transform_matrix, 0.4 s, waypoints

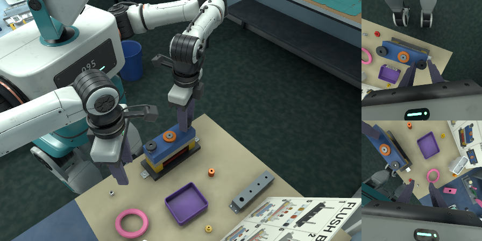R 379 -147 183, 0 0 -100, 51 -86 0, 50. L 402 96 131, 1 0 -100, -18 98 0, 40. Base. Camera 677 -333 745, -37 53 -77, 84 55 -2
right matrix: 0.858 0.514 0.001 0.379 0.514 -0.858 -0.001 -0.147 0.000 0.001 -1.000 0.183; gripper: 0.050
left matrix: -0.983 -0.182 0.006 0.402 -0.182 0.983 -0.004 0.096 -0.005 -0.005 -1.000 0.131; gripper: 0.040
base: 0.000 0.000 0.000

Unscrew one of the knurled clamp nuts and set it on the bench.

right matrix: 0.858 0.514 0.000 0.379 0.514 -0.858 -0.001 -0.147 0.000 0.001 -1.000 0.183
left matrix: -0.967 0.256 0.002 0.402 0.256 0.967 -0.004 0.096 -0.003 -0.003 -1.000 0.131; gripper: 0.021
